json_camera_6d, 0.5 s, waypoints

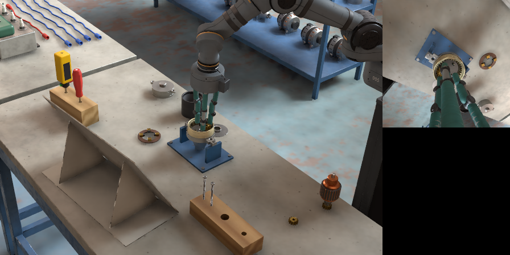R 39 -18 1835, -5 80 59, -90 22 -37, 31. Base. Camera 1953, 2 -82 -57
{"arm": {"position": [0.039, -0.018, 1.835], "rotation": [0.426, 0.557, -0.713, -0.903, 0.216, -0.371], "gripper": 0.031}, "base": [0.000, 0.000, 0.000]}

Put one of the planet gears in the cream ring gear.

{"arm": {"position": [0.039, -0.015, 1.836], "rotation": [0.427, 0.556, -0.713, -0.903, 0.216, -0.372], "gripper": 0.023}, "base": [0.000, 0.000, 0.000]}
